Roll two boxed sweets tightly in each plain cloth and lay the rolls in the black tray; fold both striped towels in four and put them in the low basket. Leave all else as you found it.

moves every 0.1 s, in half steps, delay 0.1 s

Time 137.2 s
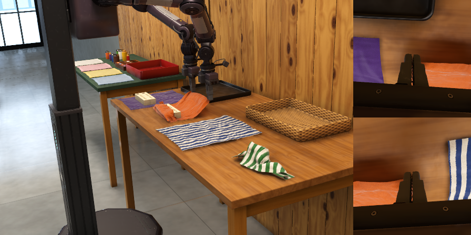C518 R527625722504600502538500407002e510512662 L509626766504600502538500408002e451514793

R465452484503500493500 L463454486503500493500
R460456483503500493500 L461456485503500493500
R456460484502500491500 L456462484504500491500
R452464480502500491500 L452468482504500491500
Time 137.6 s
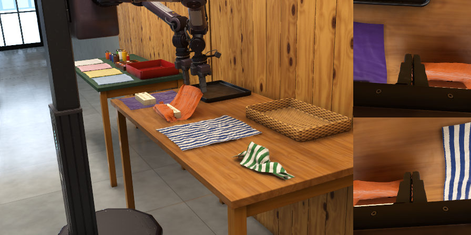C518 R520615719509599504538501407002e512506653 L502616763509600504538500408002e446507801

R447470477502500491500 L447470479504500491500
R440474474504500489500e500484480 L441472476504500491500
R436476473504500489500 L436476475504500489500
R436480473504500489500 L438482475504500489500
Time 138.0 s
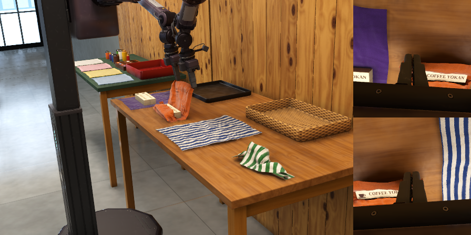C518 R508608714516598507538501407002e512502647 L490609759517598507538500408002e442504807

R438488473504500489500 L440490474504500489500e496500503
R441498476504500489500 L443498476506500491500e505504495
R445504477504500489500 L445504477506500491500e510510488
R447510477504500489500 L447508479504500489500
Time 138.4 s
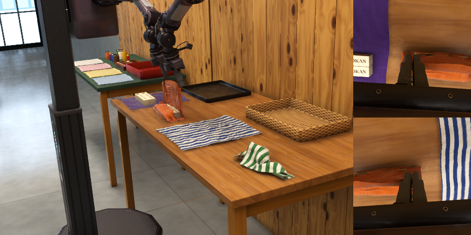C518 R495606708525596511538501407002e512502645 L477607753525596511538500408002e441504808

R447514477504500489500 L450512481504500489500
R452514480504500487500 L452514482506500489500
R456518482504500487500 L456518482506500489500
R460520483502500489500 L460520483504500491500
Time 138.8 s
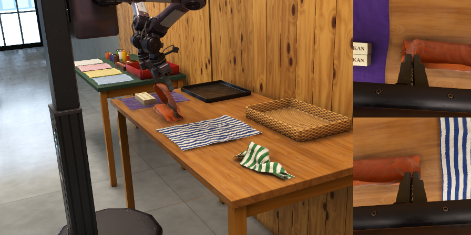C518 R484608704533593515538501407002e512508650 L467609749533593514538500408002e443509805

R462526482502500491500 L463524486504500491500
R467532486504500491500 L467530488504500491500
R469534487504500489500 L469534487504500491500
R471536487504500489500 L471536487504500491500
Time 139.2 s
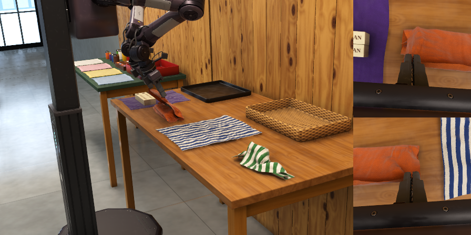C518 R476614700540590517538501408002e509518658 L459615745540590517538501408002e446517799

R474538489504500489500e477558508 L474538489504500489500
R476542492504500489500e477556496 L478540492506500489500
R478544492504500489500e477546496 L480540493506500489500e492548477
R482540493504500489500e483532509 L484540493504500489500e487540486
